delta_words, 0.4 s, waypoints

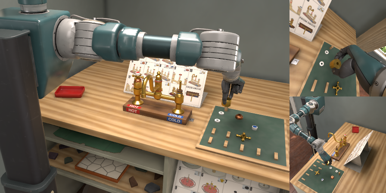R 352 519 1027, 0 100 -1, 54 1 84, 31, tips 15 24 124, 23 69 126, 7 70 125, -10 43 56, -22 41 51. Base. Camera 1512, 1 45 89, 100 -2 0

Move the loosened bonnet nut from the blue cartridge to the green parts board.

R right 39 down 38 near 15 cw 26 close 15t501516496i498491498m500492497r500499500l501499501 B500500500
